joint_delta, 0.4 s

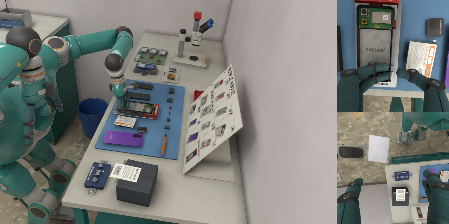R joints 142 95 -61 125 137 -112 -16, 307 -252 275, 0 0 -100, 0 100 0, 126, tips 0 -75 146, 12 74 147, -12 74 147. L joints 102 73 -62 135 -94 92 -1, 415 168 36, 18 2 -98, 5 -100 -1, 13, tips 0 16 129, 12 -15 130, -12 -14 134. Torso joints 359. Base. Camera 694 -776 782, -7 79 -60, 98 15 9

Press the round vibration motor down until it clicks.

R499500500500500500499500 L510509520426611522425503i500500500m500496500 B500500500
